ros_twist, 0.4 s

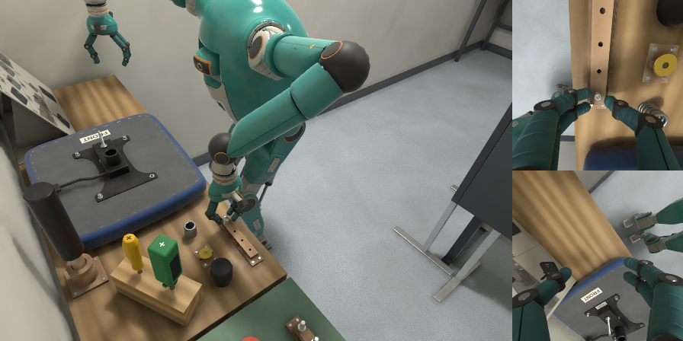R 417 -188 990, 0 -1 -100, -89 46 0, 75, tips 0 -47 145, 12 46 147, -12 46 146. L 297 442 798, 0 0 -100, 99 13 0, 18, tips 0 18 146, 12 -17 147, -12 -18 147. Base. Camera 535 989 1523, -37 -63 -68, -88 48 4

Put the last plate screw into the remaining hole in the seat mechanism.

right_twist: {linear: {x: 0.000, y: 0.000, z: 0.000}, angular: {x: 0.00, y: 0.00, z: 0.00}}
right_gripper: {position: 0.075}
right_thumb: {thumb_x: 0.000, thumb_y: 0.000, thumb_z: 0.000}
right_index: {index_x: 0.000, index_y: 0.000, index_z: 0.000}
right_middle: {middle_x: 0.000, middle_y: 0.000, middle_z: 0.000}
left_twist: {linear: {x: 0.000, y: 0.000, z: -0.002}, angular: {x: 0.00, y: 0.00, z: 0.00}}
left_gripper: {position: 0.005}
left_thumb: {thumb_x: 0.000, thumb_y: -0.011, thumb_z: 0.000}
left_index: {index_x: 0.000, index_y: 0.010, index_z: 0.000}
left_middle: {middle_x: 0.000, middle_y: 0.011, middle_z: 0.000}
cmd_vel: {linear: {x: 0.000, y: 0.000}, angular: {z: 0.000}}
